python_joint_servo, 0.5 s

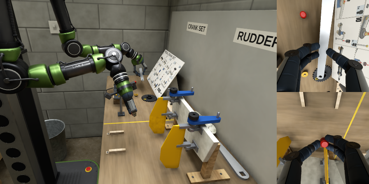R joints -18 -12 112 -42 -90 -78, 448 -181 155, 30 4 -95, -15 99 -1, 9, tips 0 -12 144, 12 13 146, -12 13 146. L joints 25 2 89 31 -40 132, 574 413 118, 30 11 -95, 95 -10 28, 14, tips 0 16 144, 12 -15 146, -12 -15 146. Torso joints 777. Base. Camera 377 -781 539, 13 89 -43, 99 -13 3
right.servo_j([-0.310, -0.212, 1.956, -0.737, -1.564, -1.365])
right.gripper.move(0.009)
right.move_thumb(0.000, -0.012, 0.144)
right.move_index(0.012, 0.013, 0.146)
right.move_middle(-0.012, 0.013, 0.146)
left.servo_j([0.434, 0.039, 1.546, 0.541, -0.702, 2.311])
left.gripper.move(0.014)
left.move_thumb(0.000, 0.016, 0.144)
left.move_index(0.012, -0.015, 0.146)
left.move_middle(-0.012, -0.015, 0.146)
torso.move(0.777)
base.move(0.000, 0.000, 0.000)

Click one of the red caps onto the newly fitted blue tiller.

right.servo_j([-0.323, -0.210, 1.957, -0.741, -1.573, -1.356])
right.gripper.move(0.000)
right.move_thumb(0.000, 0.005, 0.136)
right.move_index(0.012, -0.003, 0.139)
right.move_middle(-0.012, -0.002, 0.140)
left.servo_j([0.445, 0.044, 1.536, 0.558, -0.704, 2.295])
left.gripper.move(0.000)
left.move_thumb(0.000, -0.006, 0.134)
left.move_index(0.012, 0.006, 0.136)
left.move_middle(-0.012, 0.004, 0.137)
base.move(0.000, -0.122, 0.003)
